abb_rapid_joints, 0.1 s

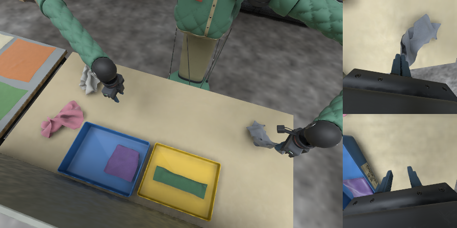R joints 92 57 -103 116 85 -79 -29, 688 -270 144, 0 -1 -100, -100 2 0, 40. L joints 77 75 -82 107 85 -86 -82, 698 520 167, 1 0 -100, -91 42 -1, 2. Torso joints 718. Base. Camera 988 84 847, -39 -9 -92, -31 95 4
T_ROB_R: MoveAbsJ [92.1,56.6,-102.9,116.1,85.3,-79.4,-29.3], vmax, fine, tool0;
T_ROB_R: g_MoveTo 40.5;
T_ROB_L: MoveAbsJ [77.2,74.5,-82.2,107.0,85.0,-85.9,-82.2], vmax, fine, tool0;
T_ROB_L: g_MoveTo 1.9;
Set_torso [718.2];
Set_base [0.0,0.0,0.0];

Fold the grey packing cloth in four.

T_ROB_R: MoveAbsJ [92.1,56.6,-103.0,116.1,85.2,-79.3,-29.2], vmax, fine, tool0;
T_ROB_L: MoveAbsJ [80.6,75.0,-81.4,108.3,87.2,-89.6,-75.7], vmax, fine, tool0;
T_ROB_L: g_MoveTo 0.0;
Set_torso [719.2];
